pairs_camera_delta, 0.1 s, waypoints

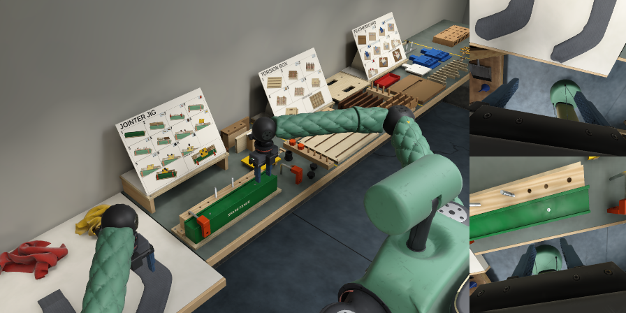R 109 73 1797, 2 82 58, 73 -41 55, 48. L -273 329 1267, 3 82 57, 72 -42 56, 110. Base. Camera 1264, -3 -82 -58

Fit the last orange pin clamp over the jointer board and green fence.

R: position x=+52 y=-24 z=+33 rotation rx=-0.2 ry=+0.5 rz=+0.0 | L: position x=-1 y=+0 z=+0 rotation rx=+0.0 ry=+0.0 rz=+0.1 | base forward=+0 left=+0 turn_left=+0.0
